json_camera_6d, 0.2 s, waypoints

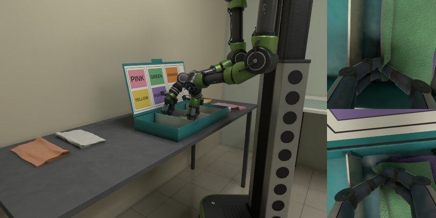R 13 37 1343, -25 86 43, 63 -20 75, 0, tips 0 -2 141, 12 10 144, -12 11 145. L 161 64 1229, -13 94 31, 62 -17 77, 0, tips 0 9 144, 12 -6 147, -12 -7 147. Base. Camera 399, 0 -97 -23
{"right": {"position": [0.013, 0.037, 1.343], "rotation": [-0.736, -0.464, 0.493, 0.628, -0.195, 0.754], "gripper": 0.000, "thumb": [0.000, -0.002, 0.141], "index": [0.012, 0.010, 0.144], "middle": [-0.012, 0.011, 0.145]}, "left": {"position": [0.161, 0.064, 1.229], "rotation": [-0.776, -0.288, 0.561, 0.617, -0.166, 0.769], "gripper": 0.000, "thumb": [0.000, 0.009, 0.144], "index": [0.012, -0.006, 0.147], "middle": [-0.012, -0.007, 0.147]}, "base": [0.000, 0.000, 0.000]}

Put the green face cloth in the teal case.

{"right": {"position": [0.013, 0.036, 1.343], "rotation": [-0.735, -0.465, 0.493, 0.628, -0.194, 0.754], "gripper": 0.017, "thumb": [0.000, -0.021, 0.145], "index": [0.012, 0.021, 0.146], "middle": [-0.012, 0.021, 0.147]}, "left": {"position": [0.161, 0.063, 1.229], "rotation": [-0.776, -0.289, 0.561, 0.617, -0.166, 0.769], "gripper": 0.015, "thumb": [0.000, 0.022, 0.146], "index": [0.012, -0.021, 0.147], "middle": [-0.012, -0.020, 0.147]}, "base": [0.000, 0.000, 0.000]}
